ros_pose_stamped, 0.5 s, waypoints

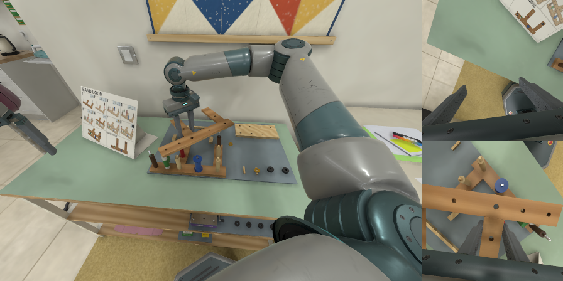R 605 -167 175, 0 0 -100, -13 99 0, 45. L 632 336 252, 0 0 -100, 0 -100 0, 128. Base. Head -28 43. Camera 127 -38 583, 64 -34 -69, -47 -88 0
right_pose: {position: {x: 0.6048, y: -0.1665, z: 0.1748}, orientation: {x: -0.067, y: 0.998, z: 0.001, w: 0.001}}
right_gripper: {position: 0.0447}
left_pose: {position: {x: 0.6319, y: 0.3362, z: 0.2516}, orientation: {x: 1.000, y: 0.000, z: -0.001, w: 0.000}}
left_gripper: {position: 0.1280}
base: {forward: 0.0000, left: 0.0000, turn_left: 0.000}
head: {pan: -0.488, tilt: 0.756}

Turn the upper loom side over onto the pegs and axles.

right_pose: {position: {x: 0.5920, y: -0.1242, z: 0.1722}, orientation: {x: 0.259, y: 0.966, z: -0.002, w: -0.001}}
right_gripper: {position: 0.0347}
left_pose: {position: {x: 0.6317, y: 0.3362, z: 0.2516}, orientation: {x: 1.000, y: 0.001, z: -0.001, w: 0.000}}
